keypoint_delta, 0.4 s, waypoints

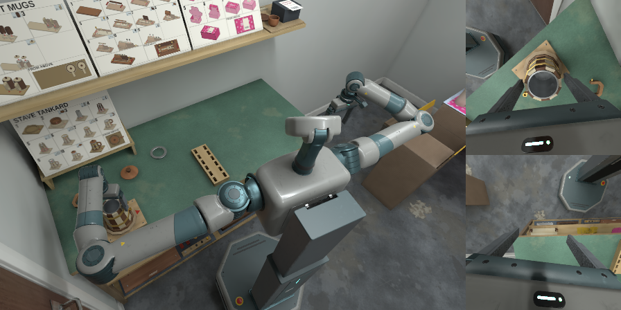R 563 930 961, 0 100 0, -91 0 -41, 128. L -468 1091 547, 0 100 0, -100 0 -8, 108. Base. Camera 1226, 4 78 62, 100 -6 0

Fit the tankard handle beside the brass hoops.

R501500500499500500499500500 L500484500500500502500500501 B500500500
